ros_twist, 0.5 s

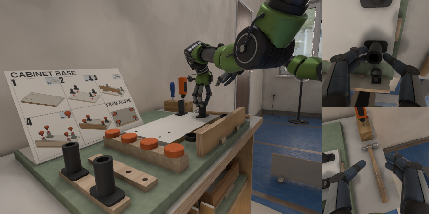R 541 -358 1006, 68 -20 -71, -22 -97 6, 43, tips 0 -31 145, 12 30 146, -12 30 146. L 547 -145 929, 2 8 -100, -10 -99 -8, 34, tips 0 25 144, 12 -26 147, -12 -26 147. Base. Camera 168 610 1077, 63 -75 -18, -77 -64 -6

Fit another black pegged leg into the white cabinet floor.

right_twist: {linear: {x: 0.000, y: 0.000, z: 0.000}, angular: {x: 0.00, y: 0.00, z: 0.00}}
right_gripper: {position: 0.044}
right_thumb: {thumb_x: 0.000, thumb_y: 0.000, thumb_z: 0.000}
right_index: {index_x: 0.000, index_y: 0.000, index_z: 0.000}
right_middle: {middle_x: 0.000, middle_y: 0.000, middle_z: 0.000}
left_twist: {linear: {x: -0.014, y: 0.095, z: 0.084}, angular: {x: -0.28, y: -0.33, z: 0.26}}
left_gripper: {position: 0.052}
left_thumb: {thumb_x: 0.000, thumb_y: 0.006, thumb_z: 0.000}
left_index: {index_x: 0.000, index_y: -0.005, index_z: 0.000}
left_middle: {middle_x: 0.000, middle_y: -0.004, middle_z: 0.000}
cmd_vel: {linear: {x: 0.000, y: 0.000}, angular: {z: 0.000}}
